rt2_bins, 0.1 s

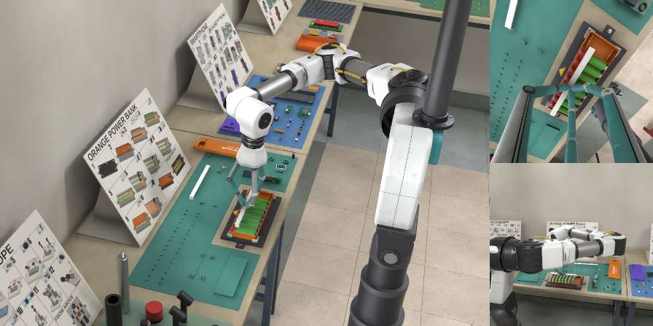R 416 -176 60, 1 0 -100, -100 0 -1, 2, tips 0 -11 199, 4 4 199, -5 3 199. Base. Camera 65 1356 1227, 20 -81 -55, -96 -27 6

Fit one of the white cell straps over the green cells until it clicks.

0 128 128 128 128 128 128 253 128 128 128 128 128 128 128 128 128 128 128 128
